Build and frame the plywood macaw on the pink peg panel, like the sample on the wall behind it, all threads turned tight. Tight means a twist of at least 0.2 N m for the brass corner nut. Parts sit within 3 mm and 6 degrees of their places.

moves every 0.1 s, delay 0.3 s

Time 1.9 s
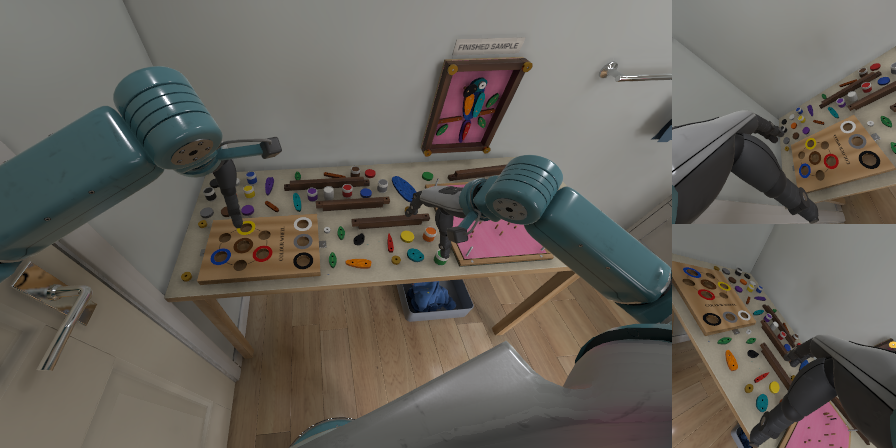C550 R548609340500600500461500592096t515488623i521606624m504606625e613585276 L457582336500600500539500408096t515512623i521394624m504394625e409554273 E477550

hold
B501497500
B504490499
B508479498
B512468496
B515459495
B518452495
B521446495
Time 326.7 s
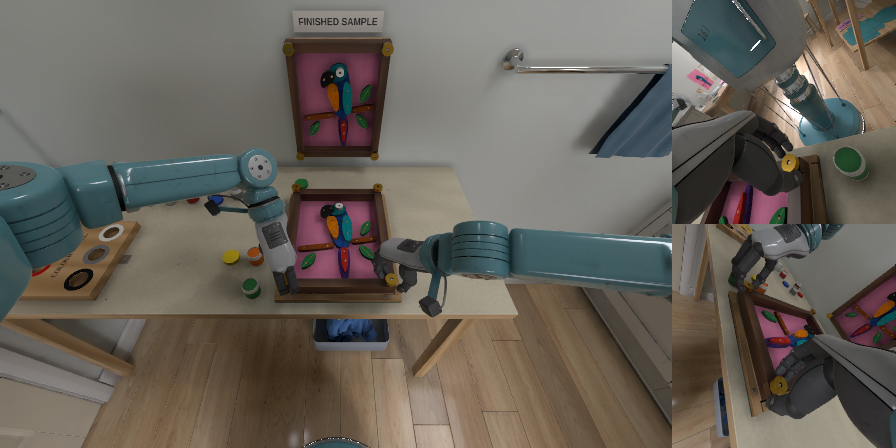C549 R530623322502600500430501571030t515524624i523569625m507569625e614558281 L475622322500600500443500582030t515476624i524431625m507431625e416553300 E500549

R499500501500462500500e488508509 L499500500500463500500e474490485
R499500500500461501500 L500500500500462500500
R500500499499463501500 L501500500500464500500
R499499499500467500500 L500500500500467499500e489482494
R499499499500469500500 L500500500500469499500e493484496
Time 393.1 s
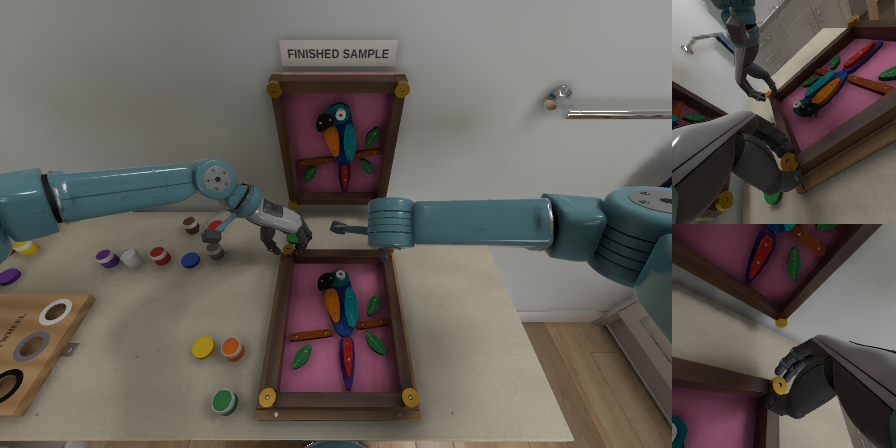C549 R530623341501600500539500592030t515524625i524569625m506569625e589558298 L475623341499600500402499480029t515476624i524431625m506431625e402549294 E500549

R500499501500471500500 L500501499499470500500
R500500500500466500500 L500500501500464500500e496526494
R500501499499458501500 L500499502501457500500
R501501499499455501500 L500499502501455500500
R501499500500458501500e504475501 L500499502501458500500
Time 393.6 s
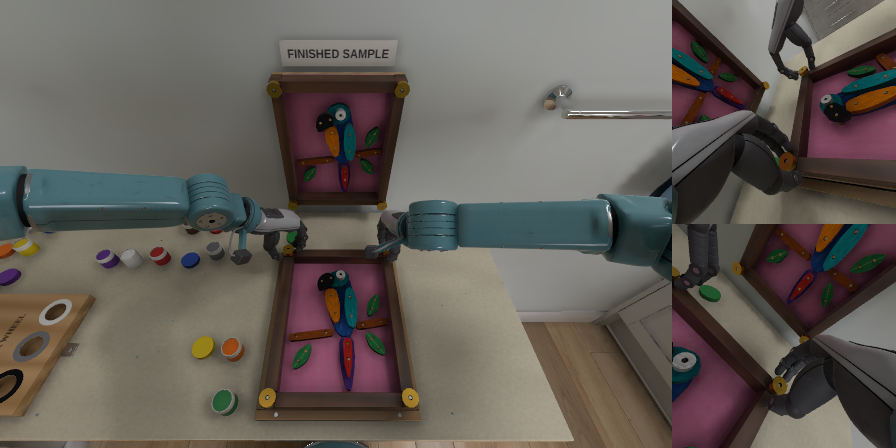C549 R530623341501600500486500599030t515524625i524569625m506569625e600554293 L475623340500600499426499433029t515475624i524431625m506431625e399545292 E500549

R500499501500464500500 L500500501501463500500
R500499502500469500500 L500500500501468500500
R500500502500472500500e496503502 L500500500500471500500e521508509
R500500501500471500500e499524498 L500500501500470501500
R500500499500468500500e497534497 L500501500500468501500e527505511
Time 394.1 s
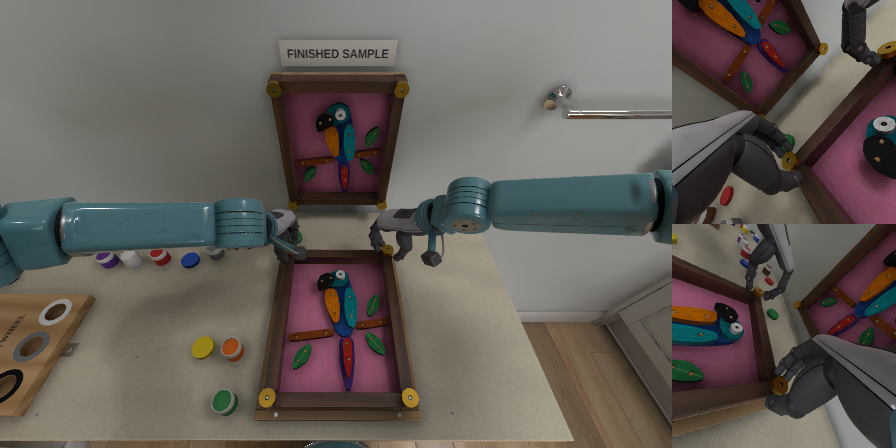C549 R530623341501600499423501564030t515524625i524569625m506569625e605544292 L475622341501600500491500400029t515475624i524431625m506431625e405557293 E500549

R500500499500464501500 L501501499500466500500
R500500499500456501500 L500500501500458500500e536509509
R499500500500449500500 L500500500499451500500e542508509
R499500500500446500500 L500500500499447501500e545496510
R499500499500450500500 L500500500500451501500e541490509
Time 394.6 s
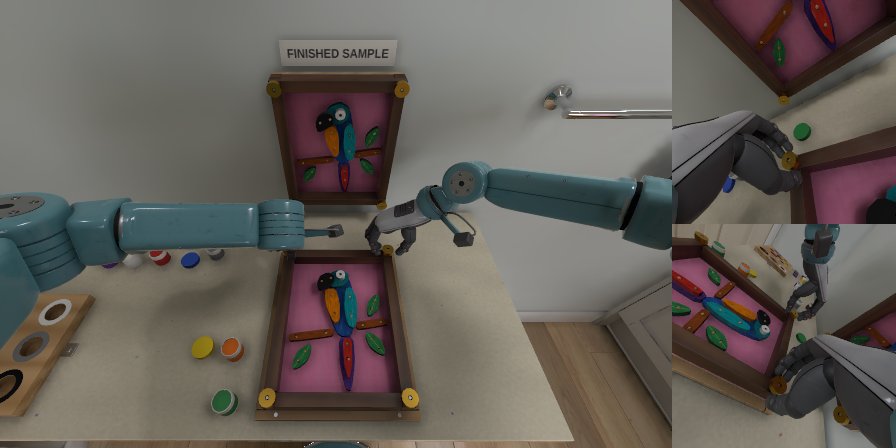C549 R531623341501600500401501514030t515524625i524569625m506569625e602553292 L475622341501600500547500412029t515475624i524431625m506431625e417561298 E500549

R499499499500469500500 L500499500501470501500
L500500499500489500500
R501500501501498499500
hold
hold
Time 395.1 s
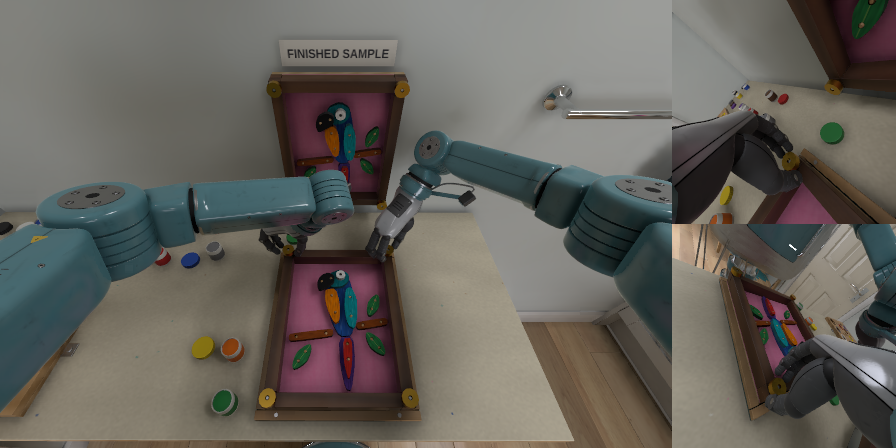C549 R530623341499600499422499437030t515524625i524569625m506569625e581557301 L475623341500600500596500473029t515475624i524431625m506431625e437560302 E500549

Rt500505500i500497500m500496500 Lt500497500i500502500m500503500
Rt500507500i500495500m500495500 Lt500495500i500504500m500505500
Rm500495500 Li500504500m500505500
Rt500501500i499495500m500495500 Lt500496500i500504500m500505500
Rt500503499i499500500m500499500 Lt500499500i500502500m500504500
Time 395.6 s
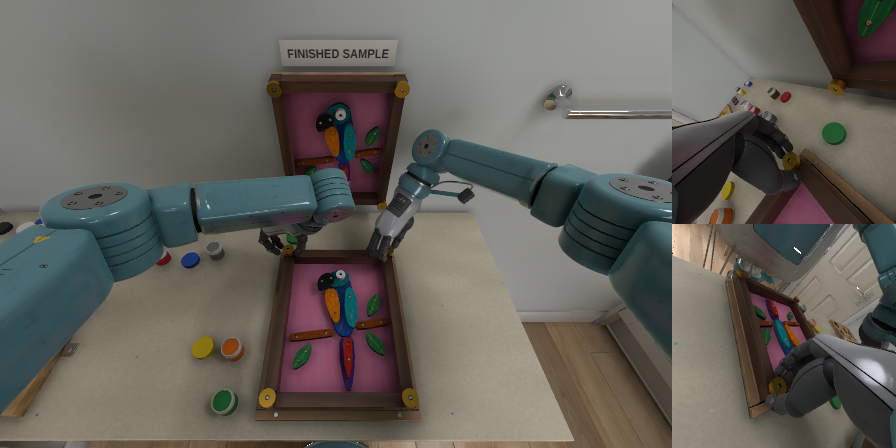C549 R530623341500600500423500436027t515526625i524568625m506567626e580557301 L475623341500600500597499474027t515474624i524432625m506432625e437561302 E500549

Rt500509497i499498499m500497498 Lt501494498i499503499m500502499
Rt501515495i499495498m500495497 Lt501487496i499505498m500504497
Rt501517495i499494498m500493497 Lt502482495i499508498m500506497
R500500499500505500500i499494498 L500499500501505500500t501484495i499508498
R500500499500524500500t501517495i499494498m499492497 L500499501501524500500t502484495i499509498m499506498
R500500500500544500500 L499499501500544500500m499507498e468485500
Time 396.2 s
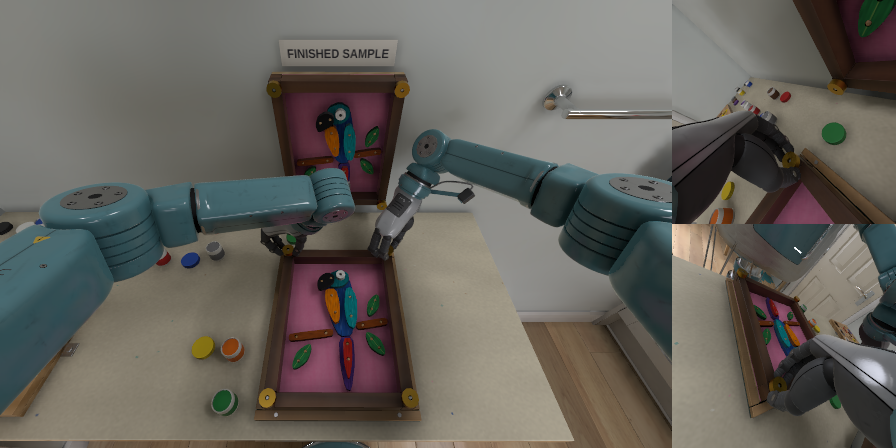C549 R530623341500600500423500436019t515530624i523563625m507564625e580557301 L475623341500600499597499474018t515470624i524435625m506438625e437561302 E500549

R500500500500553500500 L499499501500553500500t502484495
R500500500500552500500e542489481 L500500501500552500500i498509497
R500500500500545500500 L500500500500545500500
R500500501500539501500e518477493 L500499500500539500500e469486493
R500500501500535501500 L500500500500535499500
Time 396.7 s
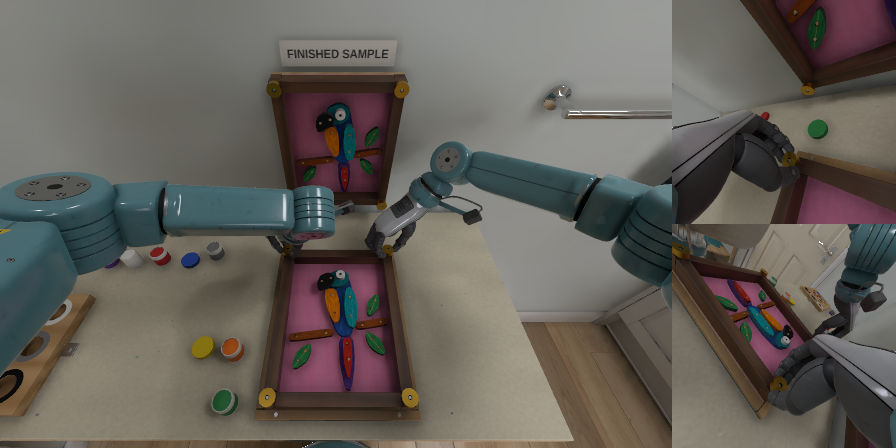C549 R530623341501600500401501483018t515531624i523563624m506564625e596556295 L475623341500600500571500429017t515469624i524436625m506439625e426556302 E500549

R500500500500532501500e504476501 L500499500500531499500
R500500500500530501500 L500499500500529500500
R500500500499531500500 L501500500500531500500e481489492
R500500500499534500500 L501500500499534500500
R500500500500540500500 L501500500499539500500
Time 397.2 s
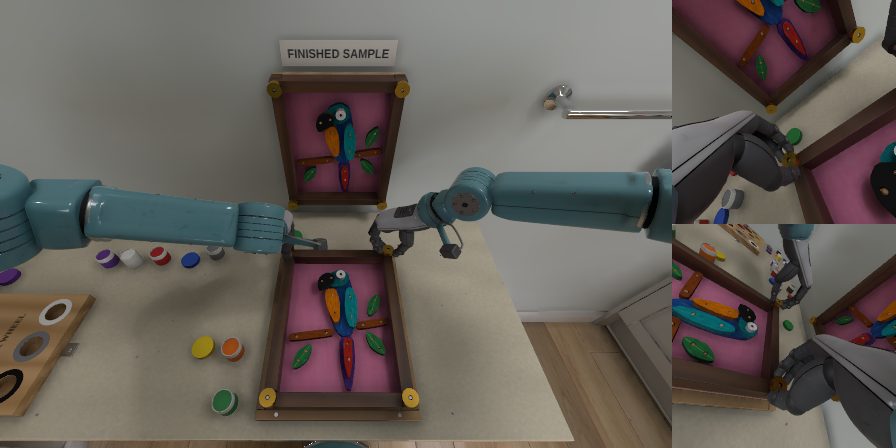C549 R531623341501600500414500551018t515531624i523563624m506564625e605545292 L475623341500600500508500400016t516469624i524435625m505439625e410550298 E500549

R500500501501546500500 L501500499499544499500e492477497
R500500501501541500500 L501500498500540499500
R500500501501531500500 L501500498500531499500
R501500501500524500500e485507507 L501500498499524500500t500485495i499510497
R501500501500522500500 L501500499500521500500e510487505
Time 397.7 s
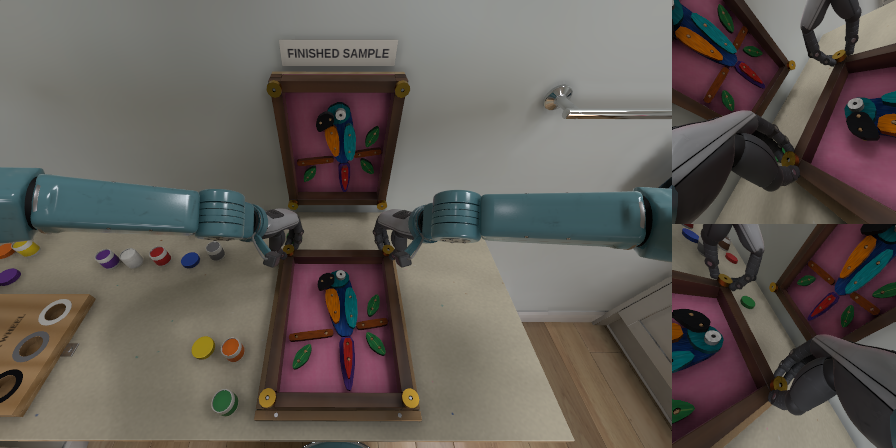C549 R530623341500600499463501593017t515531624i523563624m506564625e604551291 L475623341499600499444499417016t515468624i524435625m505438625e402542294 E500549

R501500501500521500500 L501500499500519500500e497511499
R501500500500520499500 L502500499500519500500
R501500500500519499500 L501500499500520500500e491532494
R501500500500524500500 L501499499500525500500e495538494
R501500501500533500500 L501500499499534500500
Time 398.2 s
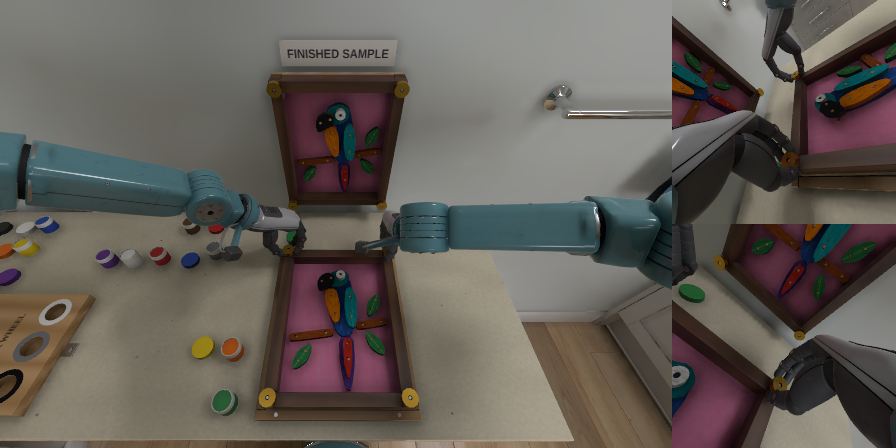C549 R530623341499600500509500600017t515531624i523563624m506564625e596556295 L475623341500600500414500450016t514468624i524436625m505438625e404535296 E500549

R501500501500541500500 L500500499499542500500
R501500500500548500500e460512509 L501500498500549500500
R501500500500547499500e460502510 L501499498500548500500
R501500499499530499500 L501499498500531500500
R501499499500511500500
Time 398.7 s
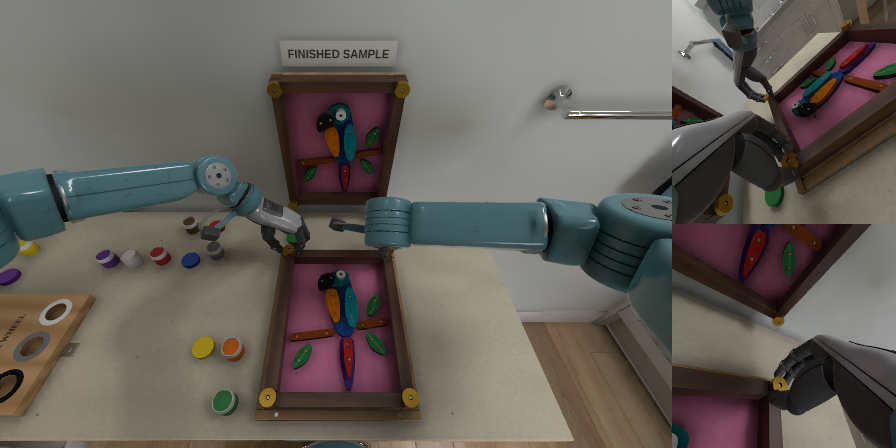C549 R530623341499600500558500581018t515531624i523563624m506563625e585562298 L475623341500600500400500500016t514469624i524436625m505438625e406552295 E500549

Lt503484495i498508498
hold
Rt501512497i500495499m500494498 Lt502488497i499505499m501504498
Rt500503499i500499499m500498499 Lt501497499i500502499m500501499
Rt500499500i500501500m500501500 Lt500501500i500499500m500499500
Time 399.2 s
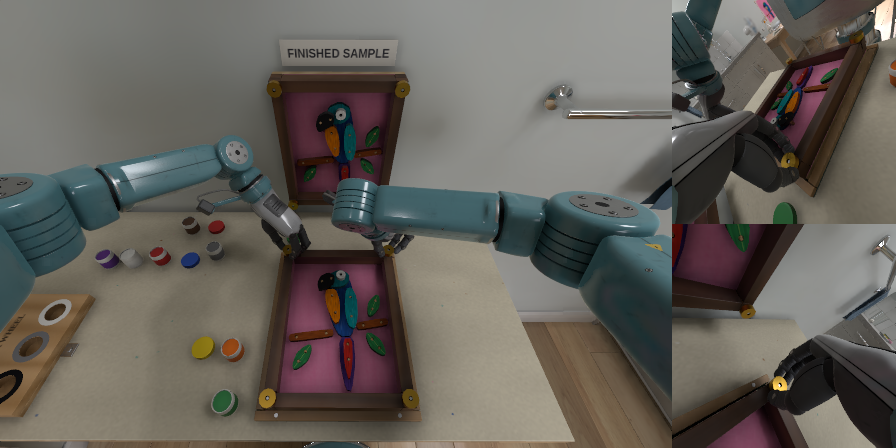C549 R530623341500600500588500547018t515531624i523563624m506564625e574563300 L475623341501600500410501544016t513469624i524437625m505439625e417555299 E500549

Rt500499500i499502500m500502500 Lt500501500m500499500
Rt500499500i500502500m500502500 Lt500501500i500497500m500498500
Rt500498500i500503500m500503500 Lt500501500i500497500m500497500
Rt499497500i500503500m500503500 Lt501502500i500496500m500496500
Ri500502500 Lt501502499i500498500
Rt500498500i500500501
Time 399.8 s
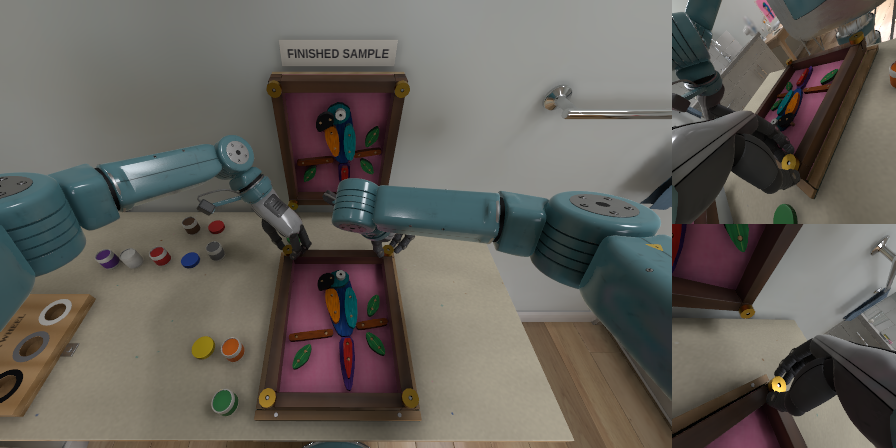C549 R530623341500600500588500548022t516528625i523565625m506565625e574563300 L475622341501600500410501544021t513473624i524436625m505437625e417555299 E500549

Ri500500501m500501500 Lt501501500i500499500m500498500
R500500500500495500500t500499500i500501500 L500500500500495500500
R500500501500476500500m500501500e518491499 L499500500500476500500i500499500m501498500
R500500501500458500500 L499500500500459500500i500499500
R500500499500454500500 L500499500500454500500t501500500
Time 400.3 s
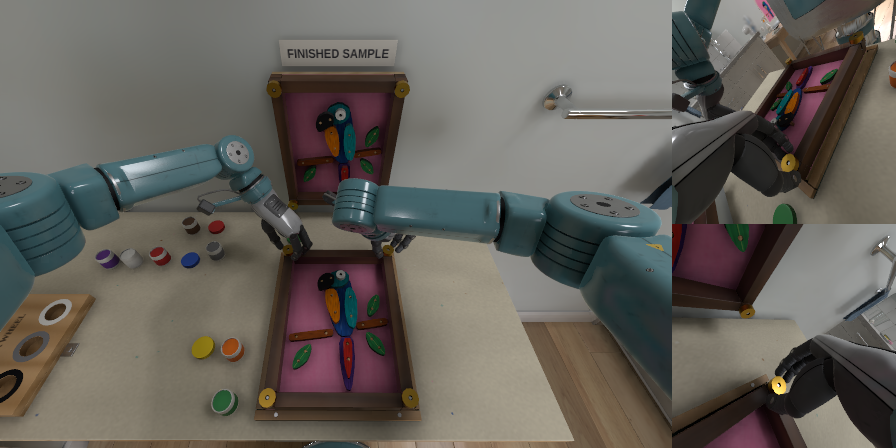C549 R530623341500600500588500548028t515525624i523567625m506568625e574563300 L475623341500600500410500544027t514475624i524433625m505433625e417555299 E500549

R500500499500457500500i500501501e534486493 L501500500500457500500e475477491
R500500500500463500500 L501500500500462500500
R500500500500469500500 L500500500500468499500
R500500500500473501500 L500499499500472499500e497483499
R501500500499473501500 L500500499499472499500e494500496
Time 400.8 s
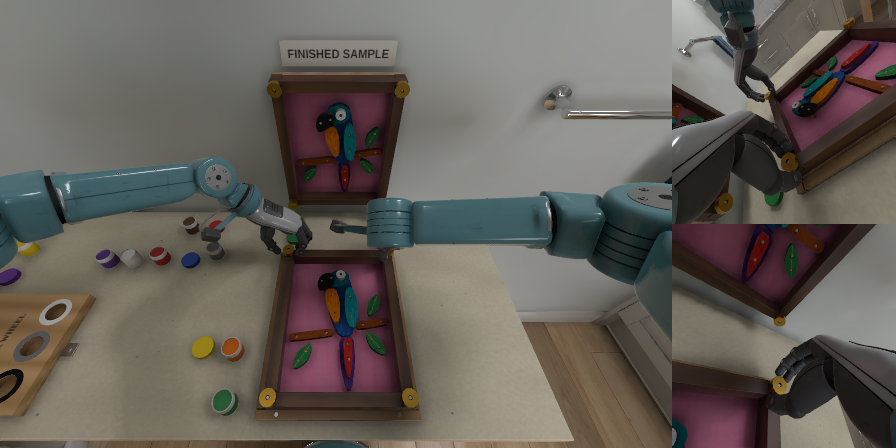C549 R530623341500600500542500591030t515525625i523569625m506569625e588557298 L475623341499600500402499483029t515475624i524431625m506431625e403549294 E500549

R501500500500471500500 L500500500500470500500e493515494
R500500500500466500500 L500501500500466500500e494526493
R500500500499459500500 L500499502501458500500
R500500500499456500500e511477496 L500499502501454500500
R500500500500458501500 L501499502501457500500
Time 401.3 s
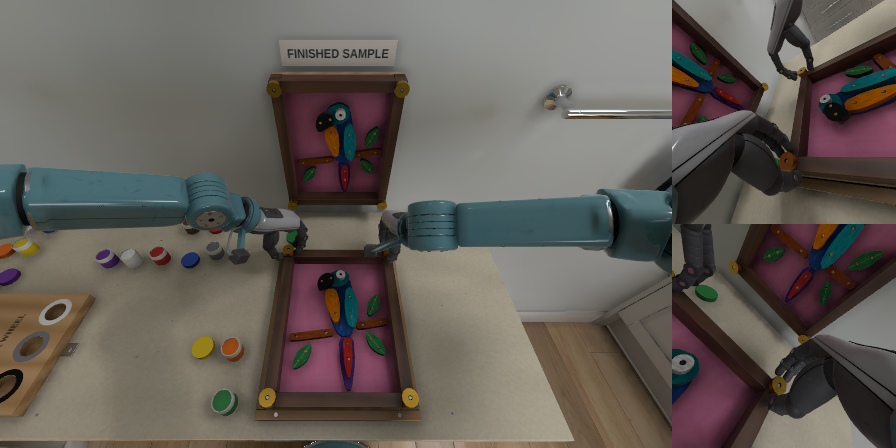C549 R530623341500600500489500599030t515525625i523569626m506569625e600552294 L475623340500600499425499434029t515475624i524431625m506431625e399545292 E500549

R500500500500463501500 L500500501501463500500
R500500501500470501500 L500500500500469500500
R500499502500475500500i501500499 L500500500500474500500
R499499501500474500500e501518499 L500500500500475500500e520506509
R499501499500470500500e504538495 L500500500500471501500
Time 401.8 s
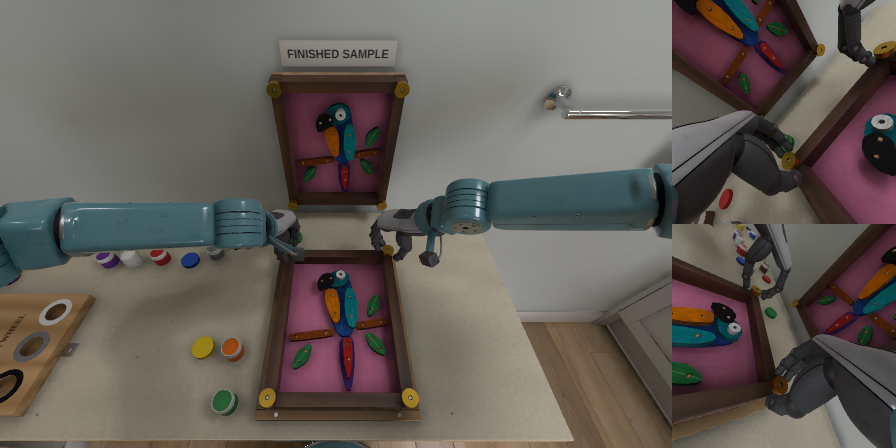C549 R530623341500600499425501566030t515525625i523569626m506569625e604541293 L475623341500600500488500401029t515475624i524431625m506431625e404557293 E500549

R501501499500467500500e498540496 L501500501500468501500
R501500500500461500500i500500501 L501500500500462500500e533506509
R499500500500452500500 L499500500500453500500
R499500500500446500500 L500501500499447500500e544503510
R499500499500445500500 L500502500499446501500e545492511
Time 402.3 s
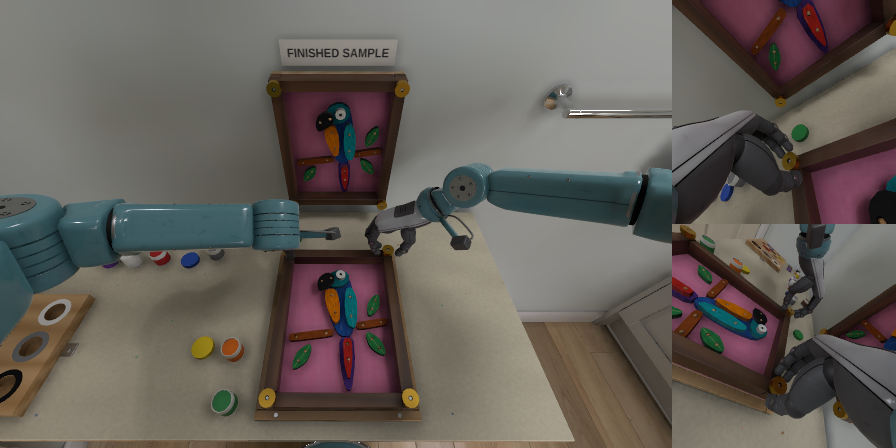C549 R530623341501600500402501521030t515525625i524569625m506569625e602550292 L475622341500600500540500408029t515475624i524431625m506431625e416561297 E500549

R499499500500459500500 L500499500500460501500e533490508
R499499500500480500500 L500498499501481501500
hold
R501500500 L501500500500500500500
hold
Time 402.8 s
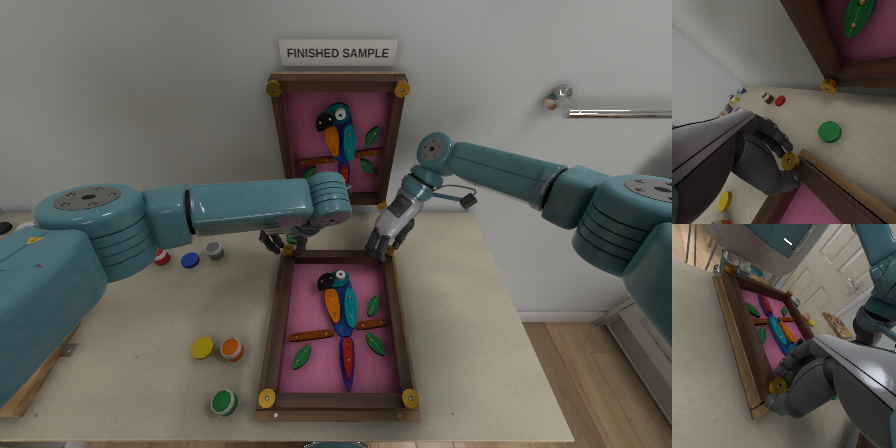C549 R530623341499600499420499440030t515525625i524569626m506569625e582556300 L475623341500600499595499470029t515475624i524431625m506431625e436560302 E500549

Rt500501500i500498500
Rt500505500i500493500m500495500 Lt500496500i500504500m500505500
hold
Rt500505500i500494500m500495500 Li500504500m500505500
Rt500499500m500495500 Lt500497500i500504500m500505500
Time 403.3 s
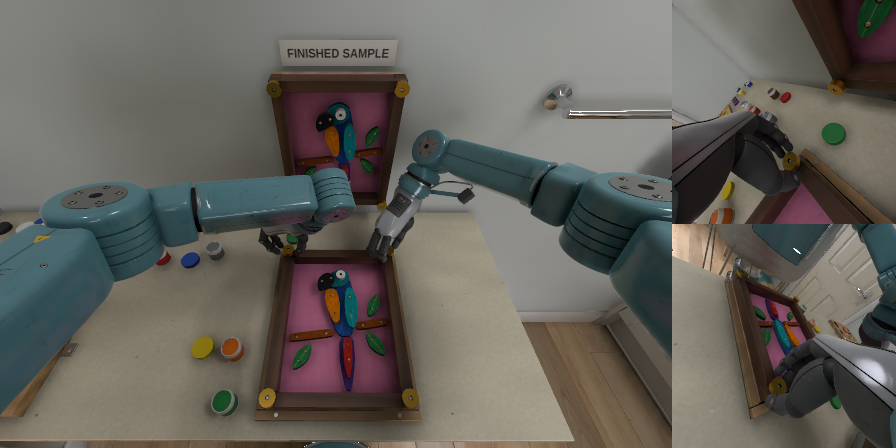C549 R530623341500600499423499436030t515525625i524569626m506569625e580556301 L475622341500600500597500474029t515475624i524431625m506431625e437560302 E500549

Rt500505499i499496499m500499500 Lt500497500i500504500
Rt501513496i498493497m500497498 Lt500501500i499500500m500500501
Rt502520494i498491497m500494497 Lt501494499i499502499m500502499
Rt501518494 Lt501487496i499506498m500505497
Rt501518494i499490497m500493497 Lt502482495i499508498m499508496
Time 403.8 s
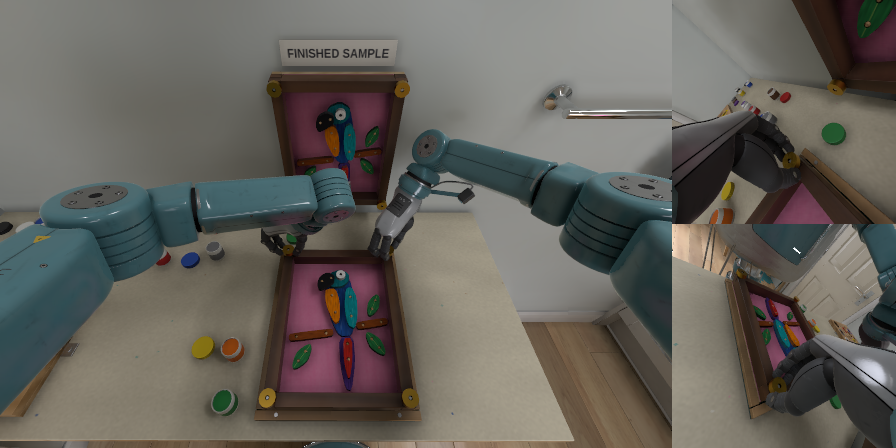C549 R530623341500600500423500436020t515527625i524562626m506563625e580556301 L475622341500600500597500474019t515471624i524436625m506438625e437560302 E500549

Lt502484495i499508498
R499500500501513500500 L499500501500514500500t502484495i499509497m499508497
R500500500501535499500 L499500501500535500500m500508497
R500500500500550500500e551494481 L499500501501549500500e463484499
R500500500500554501500 L500500500500553500500
R500500501500549501500 L500500500500549500500
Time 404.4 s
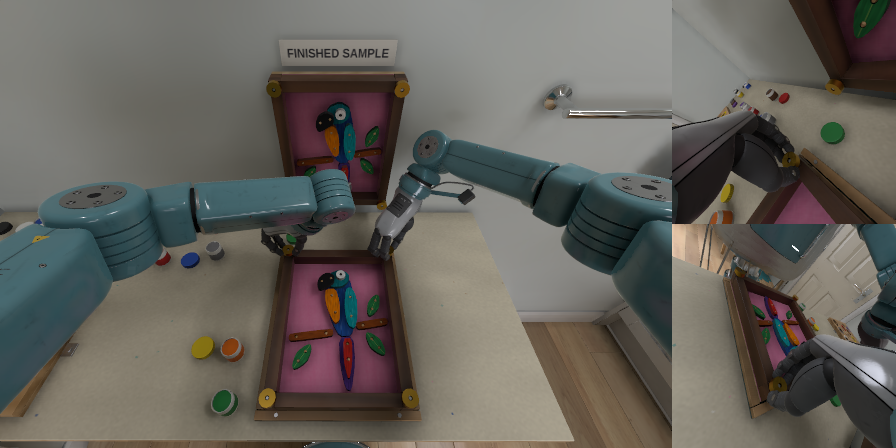C549 R530623341500600500419500441017t515529624i525561625m507562624e582556300 L475623341500600500594500467016t515469624i524436625m506439624e435560302 E500549

R500500501500541501500e522478491 L501500500500541499500e467487493
R500500501500536500500 L501500500500535499500
R500500501500532500500t504517495 L501500500499531500500
R501500501500528501500e500476502 L501500500499528500500
R501500500500526501500 L501500500500526499500
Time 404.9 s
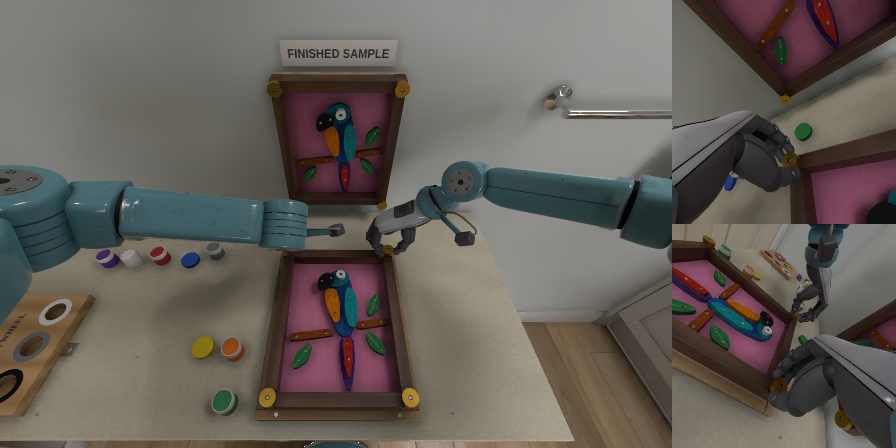C549 R530623341501600500403501523017t514530624i525561625m507563624e603550292 L475623341500600500537501407016t515469624i524437625m506439625e416553300 E500549

R500500499499529500500 L501500499500529499500e482489492
R500500500499534500500 L501500499500533500500
R501500501500541500500 L501500499499540500500
R501500501501546500500 L501501498499545500500e492477497
R501500501501541500500 L501500498499539499500
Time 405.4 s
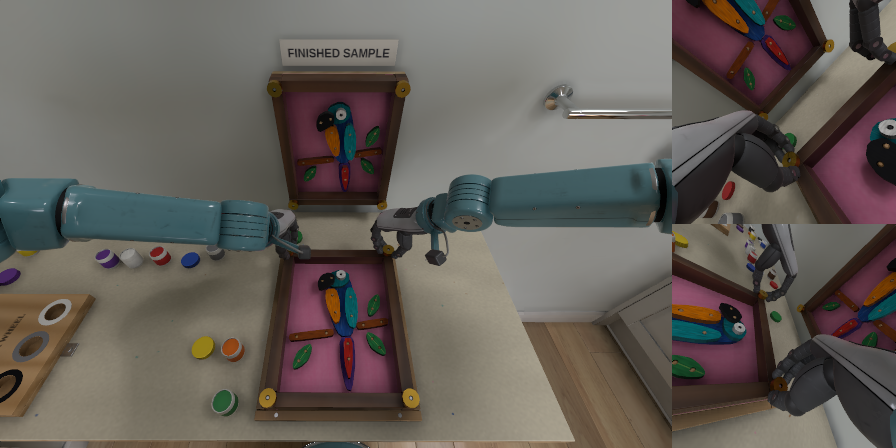C549 R530623340500600500427501569017t515531624i525561625m507564625e604542292 L475623341500600500484500401016t515469624i524436625m506439625e406548296 E500549

R501500500501530500500 L501500498499529499500
R501500500500523500500e486506507 L501500498499523499500
R501500500500521500500 L501500498500520500500e508489504
R501499500500520499500 L501500499500519500500e497512499
R501500500500520499500 L501500499499519500500
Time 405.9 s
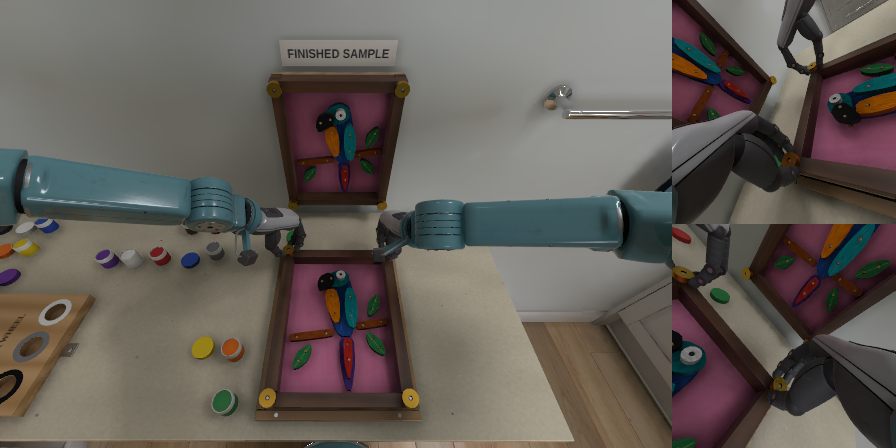C549 R530623341500600500487500599017t516530624i525561625m507563625e600553293 L475623341500600500426500433016t515469624i524436625m506438625e403537295 E500549

R501500500500520500500 L501500498499520500500e491532494
R501500500500525500500 L501500498499525501500e497538495
R501500500500534500500 L501500498499534500500
R501500500500542500500e466512509 L501500498499543500500
R501500500500548500500 L501500497499550500500
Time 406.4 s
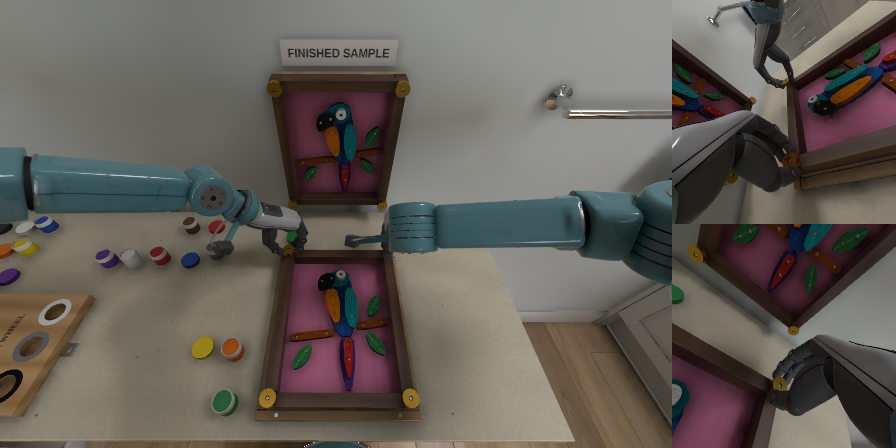C549 R530623341500600500524500597017t516530624i525561625m507563625e593555296 L475623341500600501407500463016t515469624i524436625m506439625e402542294 E500549

R501499499499545499500e463508507 L501500497499547500500
R501499499499528499500 L500499497499528499500
Rt501516495i498492497 L500499497499510500500
hold
hold
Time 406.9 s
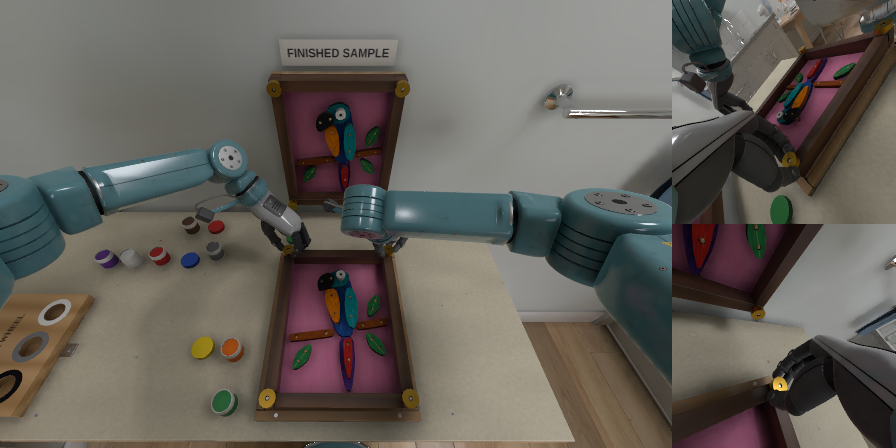C549 R530623341500600500583500555017t516530624i525561625m507563624e576561300 L475623341500600501407500536016t515469624i524436625m506439625e414555298 E500549

Rt500510497i499495498m499496498 Lt501489497i499506499m500505498
Rt500502500i500499500m500499500 Lt500497500i500501500m500501500
Rt500499500i500501500m500501500 Lt500501500i500499500m500499500
Rt500499500i500501500m500502500 Lt500501500i500498500m500498500
R500500499t500499500i500502500m500502500 Lt501501500i500497500m500498500
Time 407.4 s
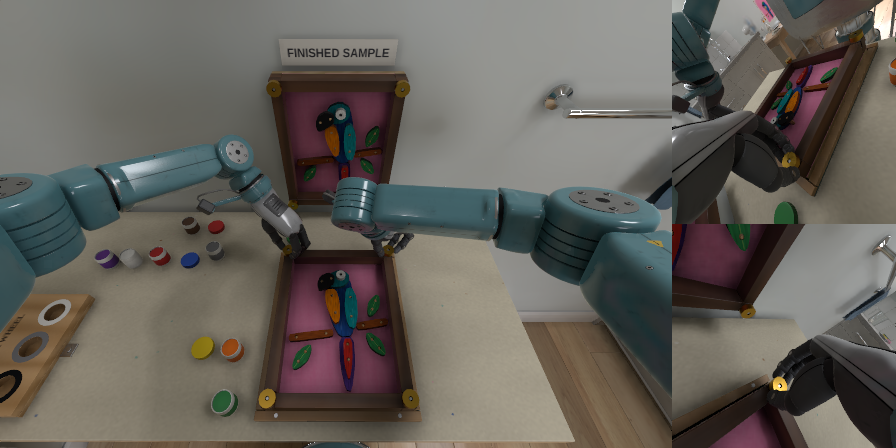C549 R530623341500600499588500547017t516530624i525561625m507563624e573561301 L475622341501600500410501544017t514469624i524437625m506439625e417555299 E500549

Rt500498500i500502500m500503500 Lt501501500i500497500m500498500
Rt499496500i500507500m500504500 Lt501502500m500497500
Ri499506500 Lt501502499
Rt499498500i499504500 Lt501502499
Rt499500500m500501501 Lt500501500m500497500
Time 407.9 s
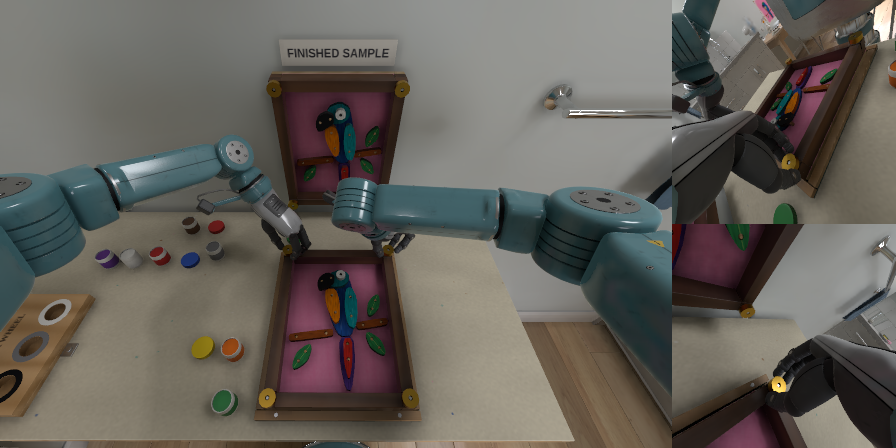C549 R530623341500600500588500548023t517527624i525564626m507566625e574561301 L475622341500600500410500544023t514473624i524434625m506436625e417555299 E500549

R500500500501493500500 L500500500500493500500i500499500
R500500501501474500500 L500501500500474500500i500498500
R500500500500457500500e533485496 L500501500500457500500e462491485
R500500499499454500500 L500500500500454500500m500499500
R500499499499458500500 L500499500500457500500e476475491
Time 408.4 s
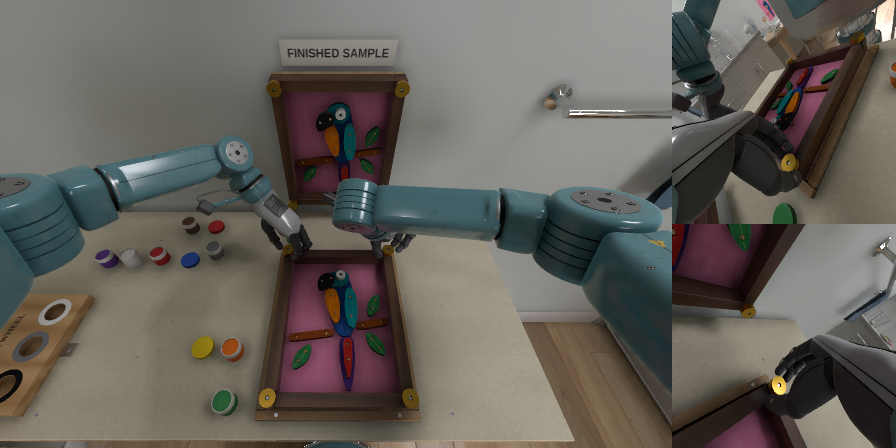C549 R530623341500600500586500551030t516524624i524569626m507569625e574561301 L475622341500600500409500541028t515475624i524433625m506432625e415555299 E500549

R500500500500464501500 L500499500500463500500
R500500500500469501500e526489491 L500499500500469499500t501500500
R501500500500472500500 L500500499500472499500e497485499
R500500500500472500500 L501500498500472500500e494503496
R500500500500471501500 L500500500500470500500
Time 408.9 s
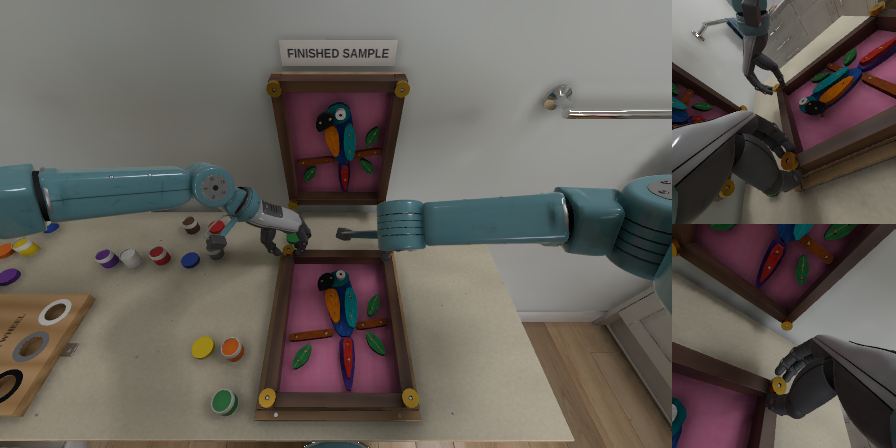C549 R530623341500600500529500596030t515524624i524569626m507569626e591555297 L475623341499600500405499469029t515475624i524431625m506431625e402546294 E500549

R500500500500466501500 L500500501500465500500e495526493
R500500500499459500500 L500499502500458500500
R500500500499456500500e509478497 L500499502501454500500
R500500500500458500500 L500499502501457500500
R500499500500464501500 L500500501501464500500
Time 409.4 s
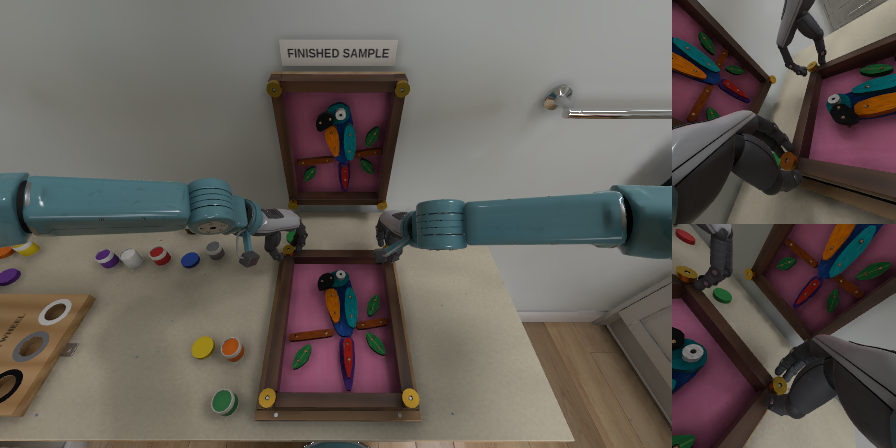C549 R530623341500600500474500597030t515524624i524569626m507569626e602550293 L475623340500600499435499424029t515475624i524431625m506431625e399548292 E500549

R499499499500471501500 L500500500501471500500
R498499499500476500500i501496499 L500500499500476500500e518506508
R499500500500476500500e501518499 L500500499500476500500
R499501500500471500500e505538495 L500500501500472500500
R501501499500467500500e500541496 L501501500500469500500
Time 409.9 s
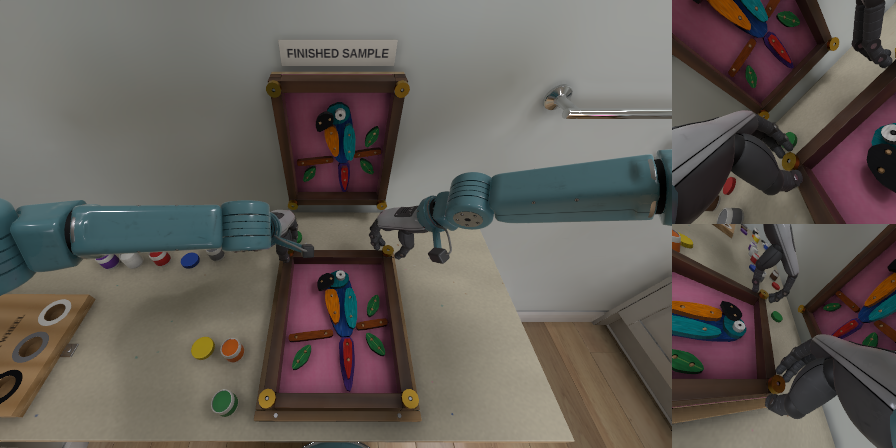C549 R530623341500600500419500558031t515524624i523571626m507569626e602538293 L475623341500600500499500400029t515475624i524431625m506431625e406558294 E500549

R500500499500461500500 L501500500500463501500e533506510
R499500500500453500500 L500500500499454501500
R499500500500447500500 L500500500499448500500e545504510
R500500500500445500500 L500502499500446500500e545492511
R500499499500457500500 L500499500501457501500e535489508
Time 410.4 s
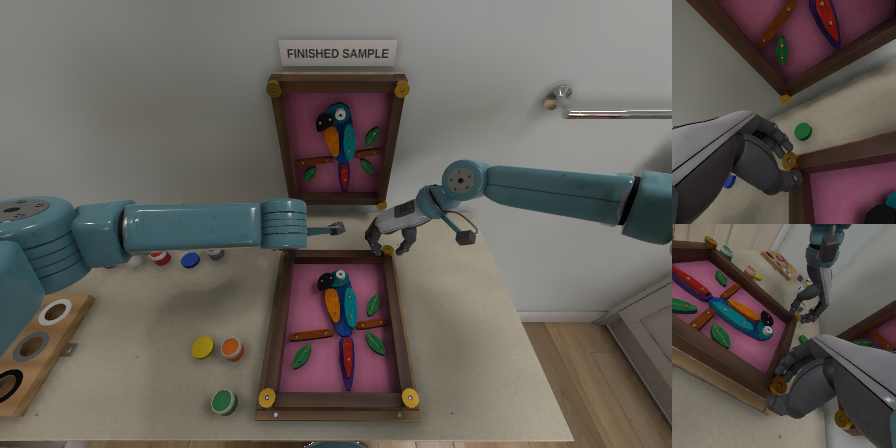C549 R531623341501600500400501508030t515524624i524569625m507569626e601552293 L475623341501600500551500414029t515475624i524431625m506431625e419562298 E500549

R499499499500478500500 L500498500500478501500
hold
L500500500500500500500
hold
Rt500505500i500496500m500494500 Lt500496500i500504500m500505500
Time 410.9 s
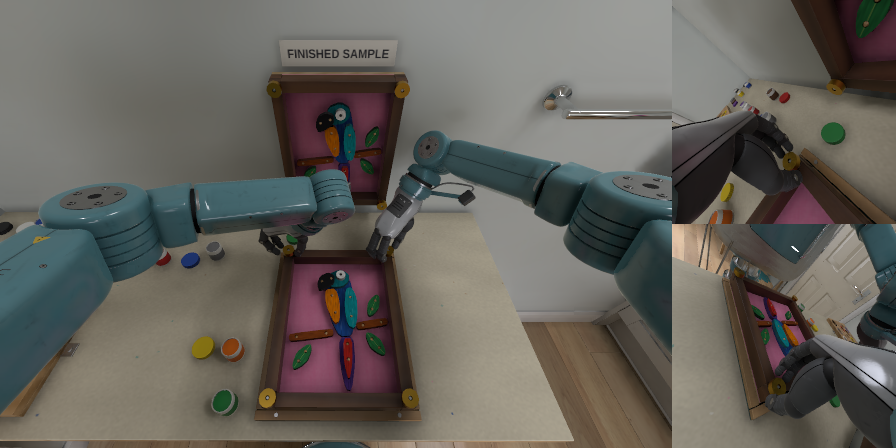C549 R530623341499600500423499437030t515524624i524569625m507569626e580556301 L475623341500600500597500474029t515475624i524431625m506430625e437561302 E500549

hold
Rt500505500i500496501m500494500 Lt500496500i500504500m500505500
Rt500499500i500496501m500496500 Lt500499500i500504500m500505500
R500500500t500502500i499500500m500499500 Lt500502500i500504500
Rt500509498i499498499m500496498 Lt500498500i499500500m500501500
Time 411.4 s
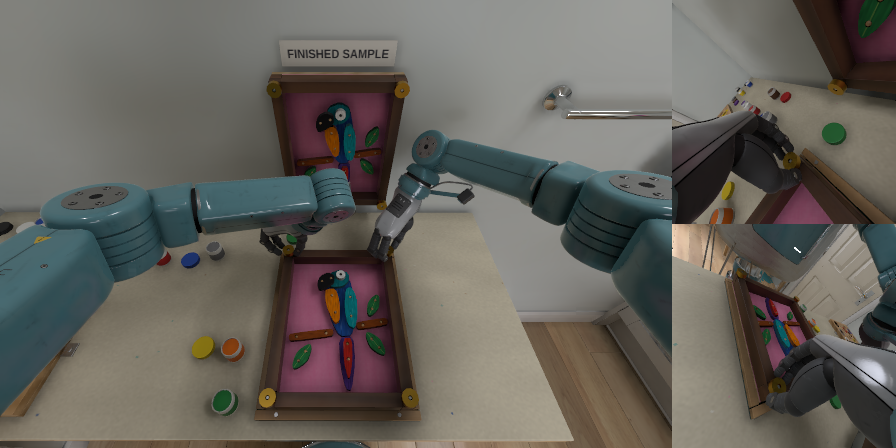C549 R530623341500600500423500436023t515527625i524565625m507564626e580556301 L475623341500600500597500474023t515473624i524434625m506435625e437561302 E500549

Rt501516496i499495498m499494497 Lt501489497i499502499m500503498
Rt502520494i499493497m499492496 Lt501482495i499505498m500505497
R500500500500511500500 L500500500500512500500t501482495i499507498m500507497
R500501500500533500500t502519494i499492497m500490496 L499500501500533500500t502483495i499508498m500508497
R500500500500549500500i499492498m500491497e551495482 L499500501501548500500i499509498e463485499
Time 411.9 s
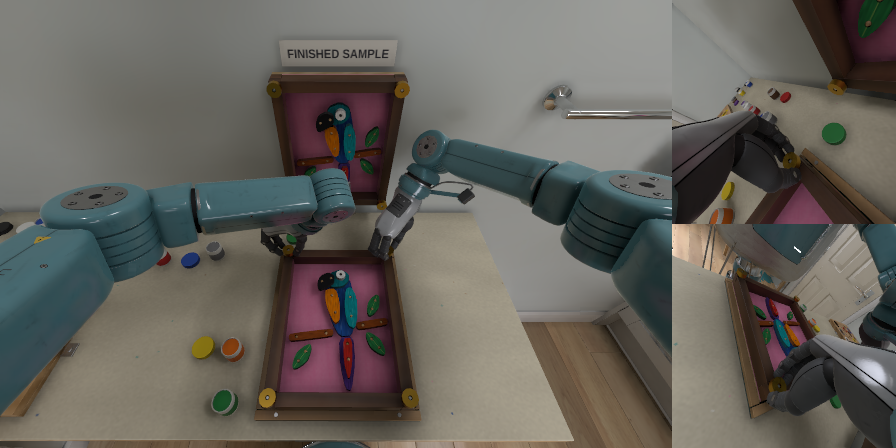C549 R530623341500600500423500436019t515529624i523563625m506562625e580556301 L475623341500600500597500474019t515471624i524436625m506438625e437561302 E500549

R500500500500553500500 L500500501501553500500
R500500500500549500500 L500500501500550500500
R500500500500541501500e524478490 L500500500499542499500e466486493
R500500500500535501500 L501500500500535499500
R500500500500531500500 L501500500500531500500
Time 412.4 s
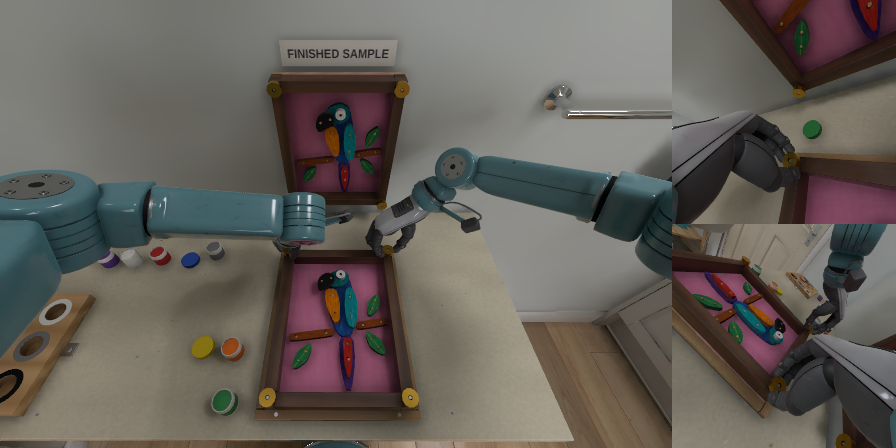C549 R530623341501600500400501499017t515530624i524563625m506562625e597554295 L475623341500600500558501419017t515470624i524437625m506439625e424556302 E500549

R500500500500528500500e498472503 L501500500500527500500
R500500499500526501500 L501500500500525499500
R500501499499528501500 L501500500500527499500
R500501499499532500500t503517495 L501500500499532500500e483487493
R500500500500538500500 L502500499499538500500
